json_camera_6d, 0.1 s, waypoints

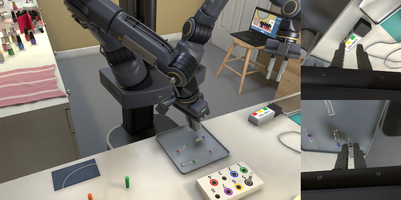R 138 80 789, 26 71 66, -59 -42 69, 10. L 426 -80 867, -18 94 29, 87 29 -40, 22. Camera 558, 1 -82 -57
{"right": {"position": [0.138, 0.080, 0.789], "rotation": [-0.764, 0.566, -0.310, -0.590, -0.420, 0.689], "gripper": 0.010}, "left": {"position": [0.426, -0.080, 0.867], "rotation": [0.458, -0.177, 0.871, 0.870, 0.288, -0.400], "gripper": 0.022}}

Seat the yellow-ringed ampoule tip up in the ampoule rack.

{"right": {"position": [0.160, 0.086, 0.727], "rotation": [-0.634, 0.396, -0.664, -0.750, -0.106, 0.653], "gripper": 0.007}, "left": {"position": [0.427, -0.080, 0.868], "rotation": [0.458, -0.177, 0.871, 0.871, 0.288, -0.399], "gripper": 0.022}}
